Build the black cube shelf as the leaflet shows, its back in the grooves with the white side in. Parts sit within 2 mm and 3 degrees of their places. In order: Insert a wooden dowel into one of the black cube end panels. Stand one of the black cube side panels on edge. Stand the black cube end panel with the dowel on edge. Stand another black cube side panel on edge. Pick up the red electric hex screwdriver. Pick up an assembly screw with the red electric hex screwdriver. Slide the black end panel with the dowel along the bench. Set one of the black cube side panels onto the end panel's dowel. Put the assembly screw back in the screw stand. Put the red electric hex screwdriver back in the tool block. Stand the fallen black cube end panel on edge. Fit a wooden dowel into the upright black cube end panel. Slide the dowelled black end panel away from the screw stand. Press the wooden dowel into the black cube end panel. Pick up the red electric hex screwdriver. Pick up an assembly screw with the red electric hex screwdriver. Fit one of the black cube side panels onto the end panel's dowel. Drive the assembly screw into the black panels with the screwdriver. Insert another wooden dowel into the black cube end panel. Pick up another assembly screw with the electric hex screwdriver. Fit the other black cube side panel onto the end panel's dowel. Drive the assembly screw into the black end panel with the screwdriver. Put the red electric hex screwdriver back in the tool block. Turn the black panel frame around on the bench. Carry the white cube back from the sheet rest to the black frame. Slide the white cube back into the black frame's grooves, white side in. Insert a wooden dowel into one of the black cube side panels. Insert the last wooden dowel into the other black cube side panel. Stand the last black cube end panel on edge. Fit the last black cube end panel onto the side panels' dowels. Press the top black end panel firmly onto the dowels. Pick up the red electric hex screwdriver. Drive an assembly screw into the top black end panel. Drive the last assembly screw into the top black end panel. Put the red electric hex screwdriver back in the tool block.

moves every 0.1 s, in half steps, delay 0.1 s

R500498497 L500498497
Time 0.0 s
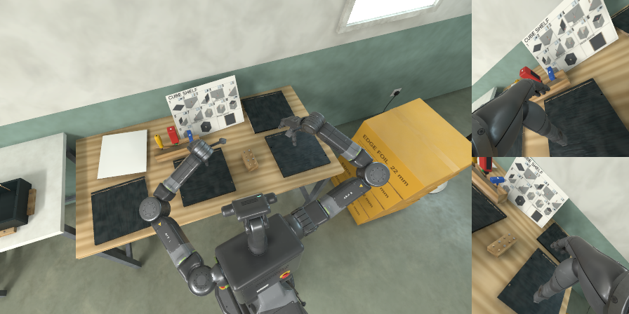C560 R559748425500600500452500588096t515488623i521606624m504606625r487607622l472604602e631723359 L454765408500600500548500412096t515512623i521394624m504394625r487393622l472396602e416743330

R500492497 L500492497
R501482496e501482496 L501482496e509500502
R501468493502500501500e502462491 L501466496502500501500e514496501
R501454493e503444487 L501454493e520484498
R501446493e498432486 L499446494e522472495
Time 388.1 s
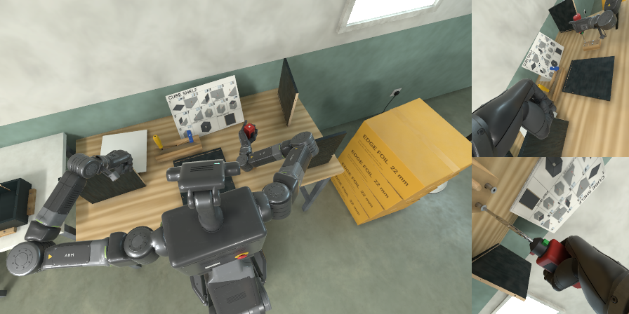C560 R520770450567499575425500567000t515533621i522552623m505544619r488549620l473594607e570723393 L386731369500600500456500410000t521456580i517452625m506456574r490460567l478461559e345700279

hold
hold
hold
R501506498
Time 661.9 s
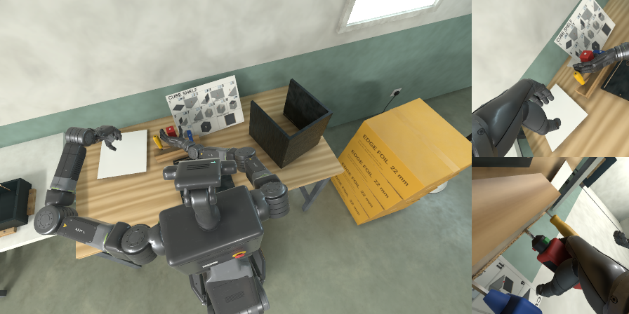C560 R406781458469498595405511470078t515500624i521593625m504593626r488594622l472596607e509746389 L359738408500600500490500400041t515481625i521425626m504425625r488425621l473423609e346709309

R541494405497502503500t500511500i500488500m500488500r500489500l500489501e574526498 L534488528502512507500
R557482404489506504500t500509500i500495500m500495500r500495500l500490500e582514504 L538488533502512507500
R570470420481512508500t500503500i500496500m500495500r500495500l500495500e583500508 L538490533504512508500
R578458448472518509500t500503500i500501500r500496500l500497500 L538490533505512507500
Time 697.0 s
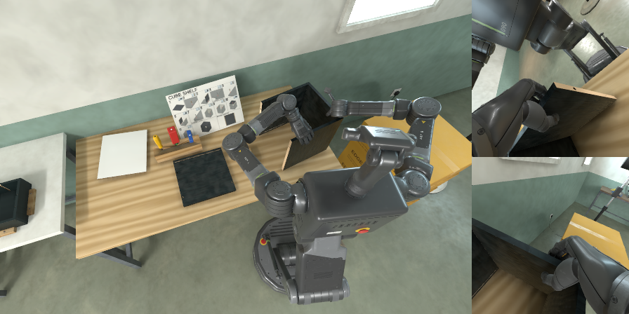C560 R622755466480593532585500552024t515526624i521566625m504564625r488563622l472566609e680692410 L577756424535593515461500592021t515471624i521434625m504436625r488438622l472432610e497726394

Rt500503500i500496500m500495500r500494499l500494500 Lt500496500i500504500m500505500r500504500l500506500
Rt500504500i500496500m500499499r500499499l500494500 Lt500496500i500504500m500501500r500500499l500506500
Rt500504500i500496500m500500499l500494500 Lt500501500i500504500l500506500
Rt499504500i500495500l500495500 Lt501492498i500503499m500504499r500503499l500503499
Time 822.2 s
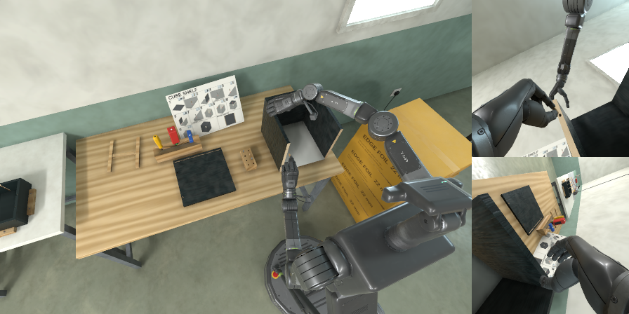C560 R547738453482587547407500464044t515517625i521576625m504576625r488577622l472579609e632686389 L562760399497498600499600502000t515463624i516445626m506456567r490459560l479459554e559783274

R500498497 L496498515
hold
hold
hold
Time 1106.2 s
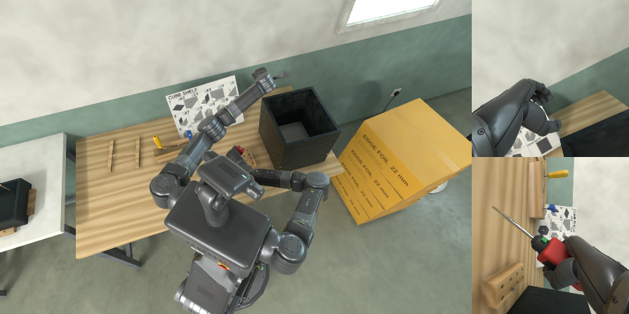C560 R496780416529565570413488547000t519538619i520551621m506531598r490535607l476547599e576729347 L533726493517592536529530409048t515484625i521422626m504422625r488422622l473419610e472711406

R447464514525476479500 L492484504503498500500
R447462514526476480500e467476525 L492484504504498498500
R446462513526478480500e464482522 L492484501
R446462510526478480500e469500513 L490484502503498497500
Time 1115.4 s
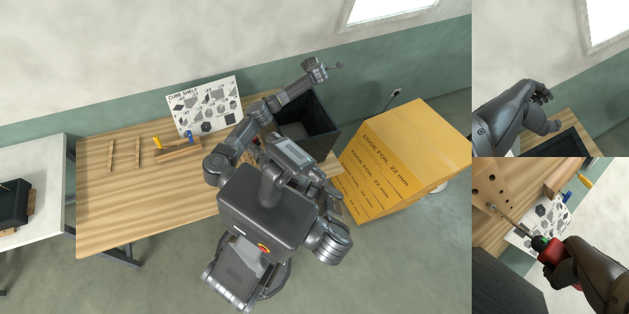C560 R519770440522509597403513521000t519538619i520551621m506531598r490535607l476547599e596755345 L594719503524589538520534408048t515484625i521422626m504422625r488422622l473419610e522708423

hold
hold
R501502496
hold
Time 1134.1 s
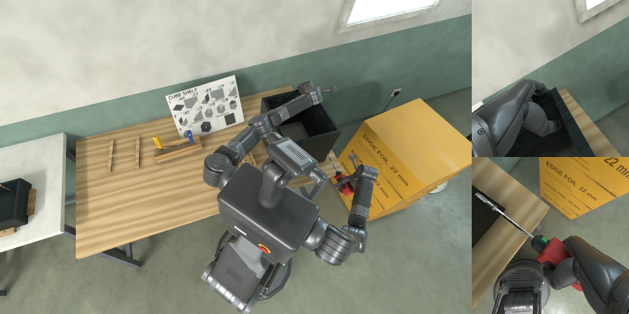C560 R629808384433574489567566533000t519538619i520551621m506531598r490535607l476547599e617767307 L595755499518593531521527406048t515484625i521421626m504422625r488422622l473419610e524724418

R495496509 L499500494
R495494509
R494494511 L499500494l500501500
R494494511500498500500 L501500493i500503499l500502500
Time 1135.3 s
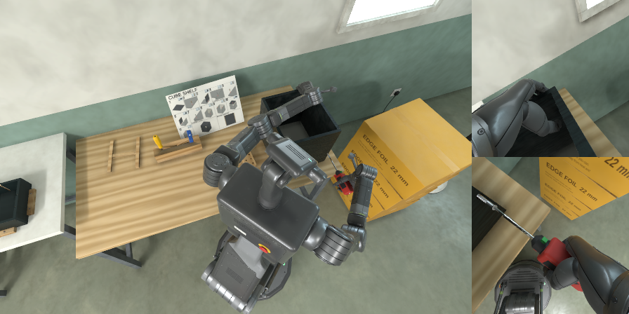C560 R628809385433574490568566533000t519538619i520551621m506531598r490535607l476547599e617767308 L595755499518593531521527406050t515484624i521419625m504421625r488422622l472419609e523724419

R492494509
R492494509 Li500509499m500502500l500502501
R492494509
R492494509 L503500490500500500500
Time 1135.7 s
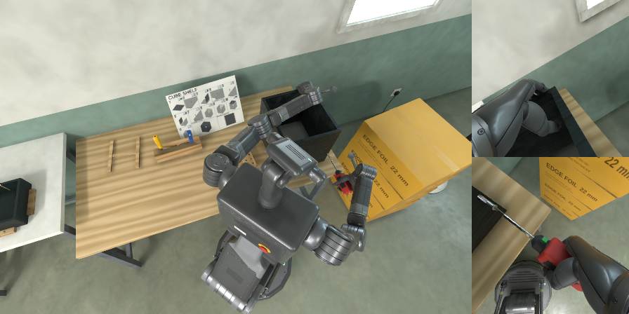C560 R628809386434574490568565533000t519538619i520551621m506531598r490535607l476547599e616767308 L595755499518593531521527406049t515484624i521419626m504421625r488422622l473420609e523724419

R491494511 L504500488i500509499m499502500
Li500510499
R491494511
hold
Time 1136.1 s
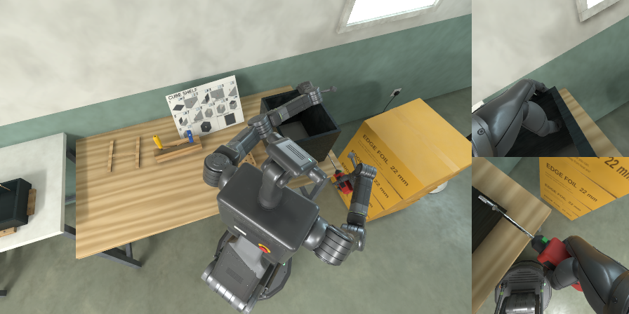C560 R628809386434574490568565533000t519538619i520551621m506531598r490535607l476547599e616767308 L595755499517594531521527406049t515484624i521420625m504421626r488422622l473419609e523724419

R491494511 Li499511499
hold
R491494511 Li500512499m501503499
R491494511 Li500512499
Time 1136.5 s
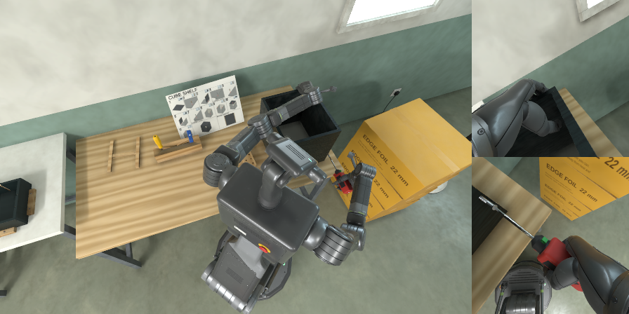C560 R628809387434574490568565533000t519538619i520551621m506531598r490535607l476547599e616767309 L595755499517594531521527406049t515484624i521420625m503421626r488422622l472419609e523724419

R491494511
R491494511 Li500513499
R491492511
R491492511
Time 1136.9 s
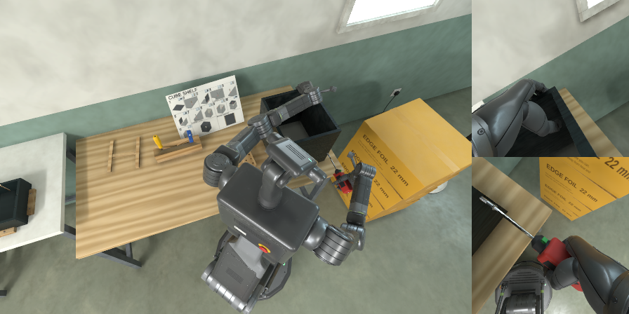C560 R628809387434574491568565533000t519538619i520551621m506531598r490535607l476547599e616767309 L594755499517594531522527406049t515484624i521420626m504422625r488422622l472419609e523724419

Li500514498
R491494511
hold
Li500514498
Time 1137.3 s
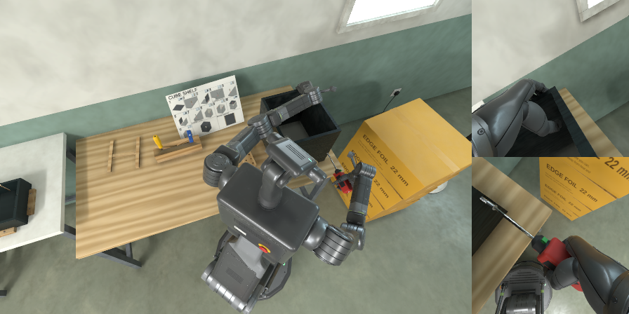C560 R628809387434574490568565533000t519538619i520551621m506531598r490535607l476547599e616767309 L594755499517594531522527406049t515484624i521420626m504422625r488422622l472419609e523724419

L510500485
Li500515498
hold
Ll501502501
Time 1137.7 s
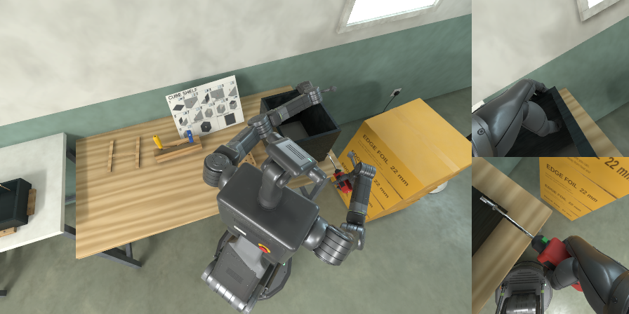C560 R628809387434574491568565533000t519538619i520551621m506531598r490535607l476547599e616767309 L594755499517594531522527406049t515484624i521420625m504422625r488422622l472419609e524724419

hold
Li500516497m500502499
hold
Ll500503500
hold
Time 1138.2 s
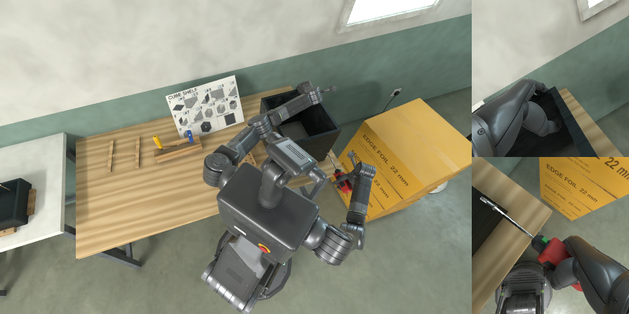C560 R628809387434574491568565533000t519538619i520551621m506531598r490535607l476547599e616767309 L594755499517594531522527406048t515484624i521421625m504422625r488422622l473418610e524724419

Ll500503500
Li499516498
Li499517498
Lm499502500
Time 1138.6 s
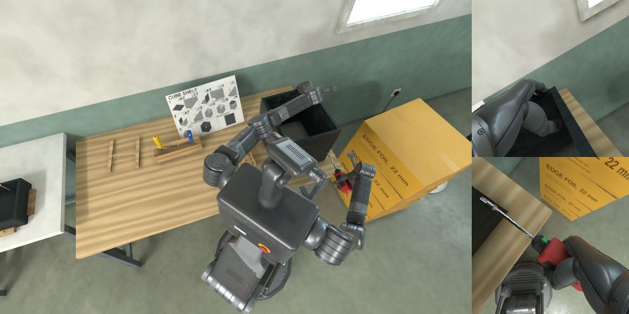C560 R628809387434574490568565533000t519538619i520551621m506531598r490535607l476547599e616767309 L594755499517594531522527406049t515484624i521421625m504422625r488422622l472419609e524724419

Li500517497
Lm500502500
Li500518497
hold
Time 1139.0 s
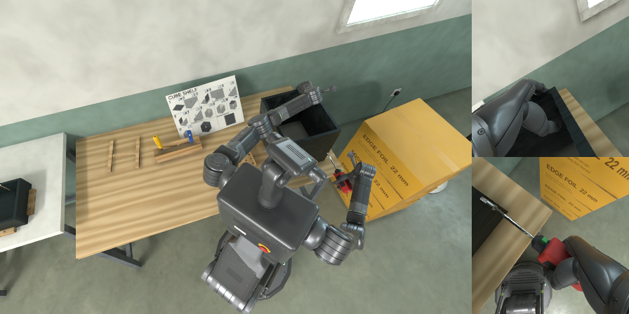C560 R628809387434574490568565533000t519538619i520551621m506531598r490535607l476547599e616767309 L594755499517594531522527406048t515484624i521421625m503422625r488422622l472419609e524724419

hold
hold
Ll501502500
Li500518497
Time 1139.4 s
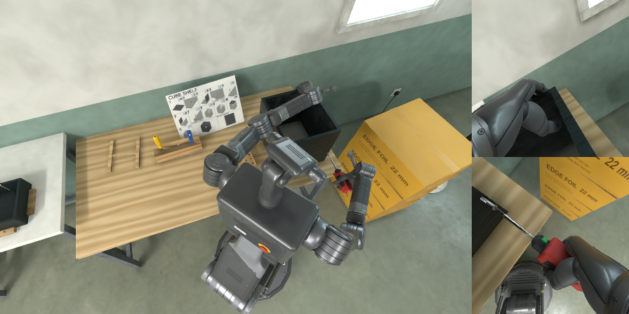C560 R628809387434574491568565533000t519538619i520551621m506531598r490535607l476547599e616767309 L594755499517594531522527406048t515484624i521421625m504422625r488422622l472419609e524724419

Lm501502500
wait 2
R491494511 Li500519497
hold
Ll500501500
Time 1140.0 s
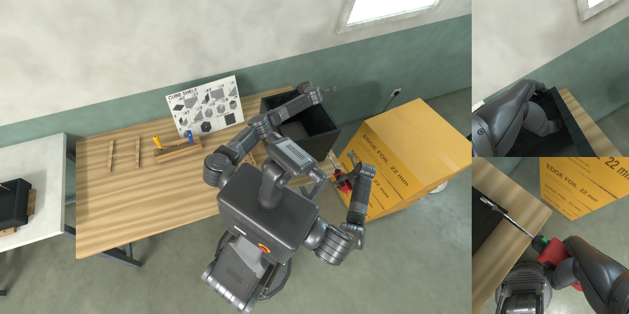C560 R628809387434574490568565533000t519538619i520551621m506531598r490535607l476547599e616767309 L594755499517594531522527406048t515484624i521421625m504422626r488422622l473420609e524724419

R490494512
hold
R490492512
R489492514 Lm499502499
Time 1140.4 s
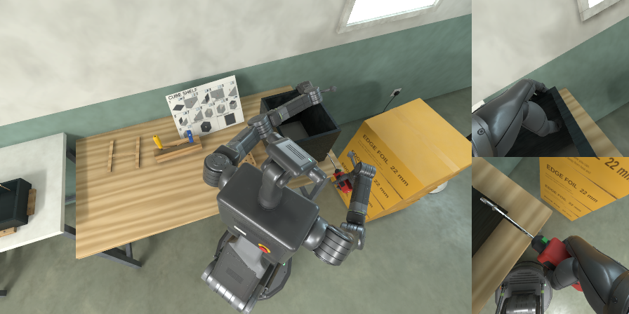C560 R628809388434574491568565533000t519538619i520551621m506531598r490535607l476547599e616767310 L594755499517594531522527406048t515484624i521421625m504422626r488422622l473419609e524724419

Li499520496
hold
L509500482
R489492514 Li500520496
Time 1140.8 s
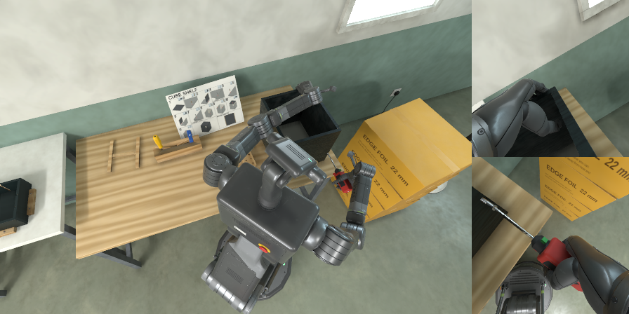C560 R628809388434574491569565533000t519538619i520551621m506531598r490535607l476547599e616767310 L594755499517594531522527406048t515484624i521421625m503422625r488422622l473419609e524724419

Lm501502500l500501501
R487492516 Li500521496
hold
R487492516
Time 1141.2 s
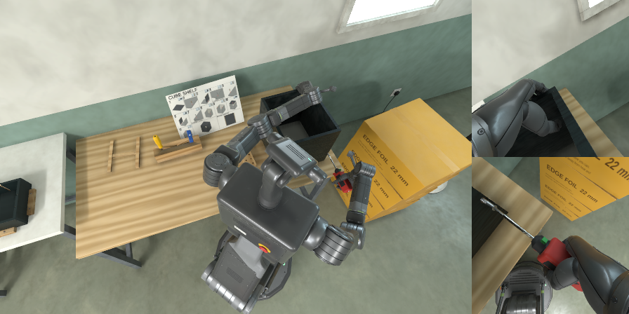C560 R628809388434574491568565533000t518538619i520551621m506531598r490535607l476547599e616766310 L594755499517594531522527406049t515484624i521421625m504421625r488422622l472418609e523724419

Ll500503500
R489492517 Li500522496
Ll500503500
Lm500502499
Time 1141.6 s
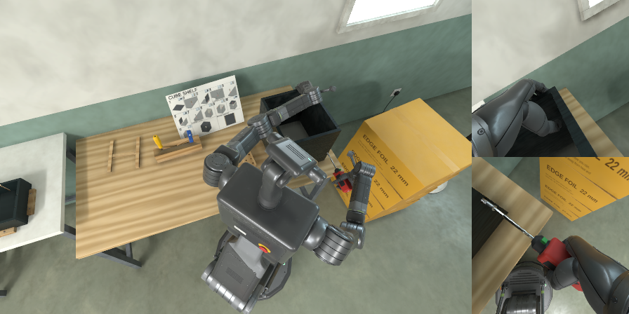C560 R628809388434574491569565533000t518538619i520551621m506531598r490535607l476547599e616766310 L594755499517594531522527406049t515484624i521420625m504421625r488422622l472419609e523724419

R487492516
R489492517
Li499523496
R486492517 L514502480i499523495
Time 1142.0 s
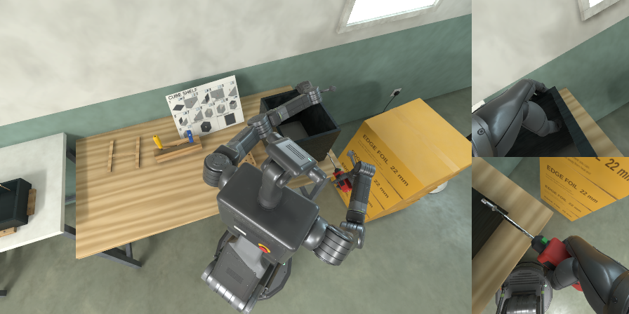C560 R628809389434575491569565533000t518538619i520551621m506531598r490535607l476547599e616766310 L594755499517594531522527406049t515484624i521420625m504421625r488422622l472419609e523724419

hold
R486490517 Li500524495
Lm500503500
R486492517
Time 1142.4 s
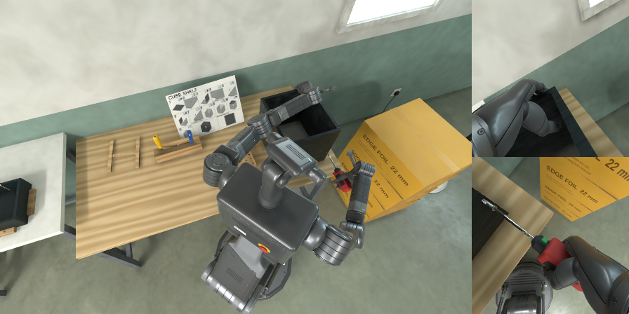C560 R628809389434575491569565533000t518538619i520551621m506531598r490535607l476547599e616766311 L594755500517594531522527406049t515484624i521420625m504421625r488422622l472419609e523724419

R486492517 Ll501503500
Li500525495
R488490518
Ll500502501
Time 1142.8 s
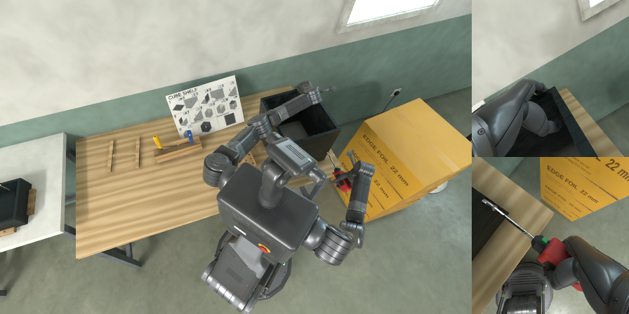C560 R628809389434575491569565533000t518538619i520551621m506531598r490535607l476547599e616766311 L593755500517594531522527406049t515484624i521420625m504421625r488422622l473420609e523724419

R486492517 Li500525494
hold
Li500526494
Lm500503499
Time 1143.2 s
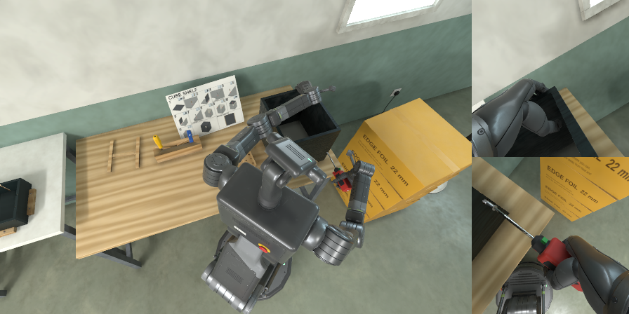C560 R627809390434575491569565533000t518538619i520551621m505531598r490535607l476547599e616766311 L593755500517594531522527406049t515484624i522421625m504422625r488422622l473419609e523724419

R487492516 Li499526494
hold
Ll500503500
hold
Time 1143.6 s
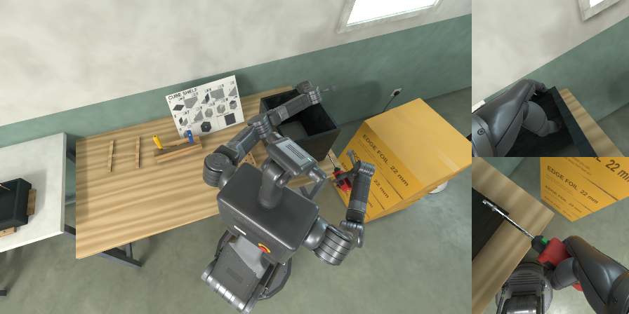C560 R628809390434575491569565533000t518538619i520551621m505531598r490535607l476547599e616766311 L593755500517594531522527406048t515484624i521421625m504422625r488422622l473419609e523724419

hold
Li499527494
hold
R490492512
